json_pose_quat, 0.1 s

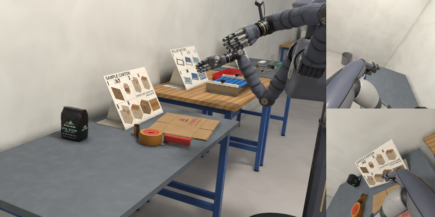R 547 -212 1109, 32 89 -31, 90 -39 -18, 96, tips 15 -12 123, 21 106 124, 4 106 125, -13 107 122, -28 104 102. L 421 346 1309, 89 3 -45, 3 -100 0, 96, tips 15 12 123, 21 -106 124, 4 -106 125, -13 -107 122, -28 -104 102. Base. Camera 329 1944 1446, 20 -94 -27, -97 -22 7
{"right": {"position": [0.547, -0.212, 1.109], "rotation": [0.382, -0.705, -0.399, -0.444], "gripper": 0.096, "thumb": [0.015, -0.012, 0.123], "index": [0.021, 0.106, 0.124], "middle": [0.004, 0.106, 0.125], "ring": [-0.013, 0.107, 0.122], "little": [-0.028, 0.104, 0.102]}, "left": {"position": [0.421, 0.346, 1.309], "rotation": [0.008, -0.851, -0.015, -0.524], "gripper": 0.096, "thumb": [0.015, 0.012, 0.123], "index": [0.021, -0.106, 0.124], "middle": [0.004, -0.106, 0.125], "ring": [-0.013, -0.107, 0.122], "little": [-0.028, -0.104, 0.102]}, "base": [0.000, 0.000, 0.000]}

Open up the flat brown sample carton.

{"right": {"position": [0.551, -0.214, 1.106], "rotation": [0.384, -0.706, -0.398, -0.443]}, "left": {"position": [0.426, 0.344, 1.308], "rotation": [0.009, -0.852, -0.015, -0.523]}, "base": [-0.011, 0.000, 0.017]}
